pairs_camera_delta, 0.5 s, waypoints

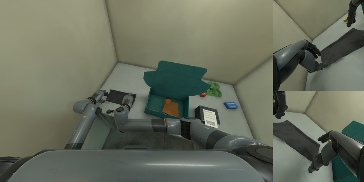R -65 89 704, 7 31 95, 20 -93 29, 96, tips 16 -13 122, 29 103 124, 6 107 125, -13 40 67. L -250 57 724, 8 30 95, -22 94 -27, 30, tips 17 -24 124, 26 -70 124, 6 -70 124, -15 -70 121. Base. Head 0 54. Camera 684, 0 -58 -81

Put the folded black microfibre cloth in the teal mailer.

R: position x=-7 y=-11 z=+3 rotation rx=-3.6 ry=-7.4 rz=-10.6 grip=-8 thumb thumb_x=+0 thumb_y=+9 thumb_z=+2 index index_x=+0 index_y=-6 index_z=+0 middle middle_x=+0 middle_y=-6 middle_z=+0 ring ring_x=+0 ring_y=+0 ring_z=+0 | L: position x=-17 y=+9 z=-19 rotation rx=-4.6 ry=-0.2 rz=+1.2 grip=+1 thumb thumb_x=+0 thumb_y=-1 thumb_z=+0 index index_x=+0 index_y=+1 index_z=+0 middle middle_x=+0 middle_y=+0 middle_z=+0 ring ring_x=+0 ring_y=+0 ring_z=+0
